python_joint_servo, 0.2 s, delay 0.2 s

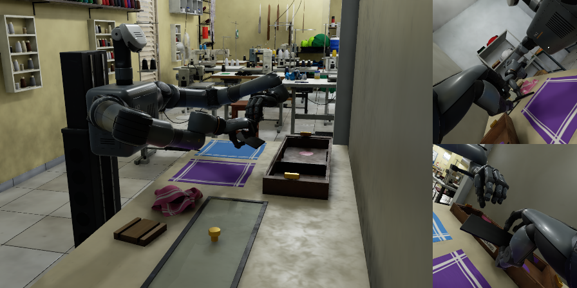R joints 75 67 -88 133 -7 -44 107, 519 42 121, 43 42 -80, 71 39 59, 23, tips 18 19 108, 26 72 109, 6 45 65, -13 42 58. L joints 50 65 -28 89 155 -86 -79, 510 142 178, -12 -67 -73, 35 66 -66, 22, tips 17 -28 124, 25 -66 125, 6 -66 125, -14 -66 121. Torso joints 499. Base. Camera 792 -1398 501, -26 93 -26, 96 27 -1
right.servo_j([1.304, 1.171, -1.544, 2.319, -0.114, -0.771, 1.860])
right.gripper.move(0.023)
right.move_thumb(0.018, 0.019, 0.108)
right.move_index(0.026, 0.072, 0.109)
right.move_middle(0.006, 0.045, 0.065)
right.move_ring(-0.013, 0.042, 0.058)
left.servo_j([0.871, 1.134, -0.490, 1.553, 2.705, -1.503, -1.371])
left.gripper.move(0.022)
left.move_thumb(0.017, -0.028, 0.124)
left.move_index(0.025, -0.066, 0.125)
left.move_middle(0.006, -0.066, 0.125)
left.move_ring(-0.014, -0.066, 0.121)
torso.move(0.499)
base.move(0.000, 0.000, 0.000)

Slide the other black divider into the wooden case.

right.servo_j([1.288, 1.179, -1.533, 2.318, -0.148, -0.752, 1.870])
right.gripper.move(0.008)
right.move_thumb(0.018, 0.023, 0.107)
right.move_index(0.026, 0.069, 0.107)
right.move_ring(-0.013, 0.041, 0.059)
left.servo_j([0.869, 1.104, -0.475, 1.540, 2.698, -1.525, -1.379])
left.move_thumb(0.017, -0.027, 0.124)
left.move_ring(-0.014, -0.067, 0.121)
